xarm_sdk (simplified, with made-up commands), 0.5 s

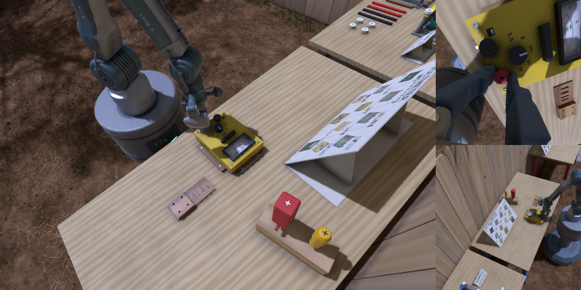R 331 116 57, 11 -5 -99, 81 -57 12, 27. Base. Camera 791 -85 697, -49 25 -84, 62 78 -13
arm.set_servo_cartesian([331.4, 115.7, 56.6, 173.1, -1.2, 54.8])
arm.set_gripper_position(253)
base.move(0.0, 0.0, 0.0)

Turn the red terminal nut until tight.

arm.set_servo_cartesian([333.0, 115.7, 56.5, 172.6, -1.6, 54.3])
arm.set_gripper_position(395)
base.move(0.2, 0.0, 0.0)
